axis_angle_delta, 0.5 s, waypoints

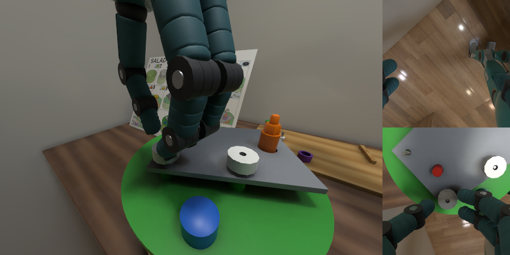R 303 -24 171, -1 1 -100, -86 -51 1, 26, tips 0 -22 145, 12 21 146, -12 21 147. L 233 419 302, 1 0 -100, -1 -100 0, 112, tips 0 65 146, 12 -64 147, -12 -64 147. Base. Head -14 24. Camera 198 -22 215, 89 -22 -41, -24 -97 0

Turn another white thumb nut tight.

right position: 0.0 0.1 -1.6; rotation: -0.08 -0.07 -0.99 0.3; gripper: 1.6; thumb: 0.0 0.5 0.0; index: 0.0 -0.4 0.0; middle: 0.0 -0.5 0.0
left position: 0.0 0.0 0.0; thumb: 0.0 0.1 0.0; index: 0.0 0.0 0.0; middle: 0.0 0.0 0.0
base: 0.0 0.0 0.0
